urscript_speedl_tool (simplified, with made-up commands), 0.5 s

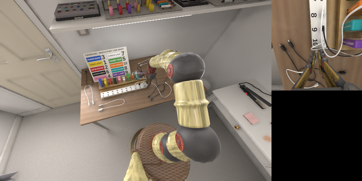R 137 769 535, 2 100 -1, -27 1 96, 9. Base. Camera 826, 0 86 51, 100 0 0

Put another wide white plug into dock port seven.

speedl(in_tool([-0.002, -0.001, 0.000, 0.00, 0.55, 0.01]), a=5)
rq_move(239)
set_base([0.000, 0.000, 0.000])
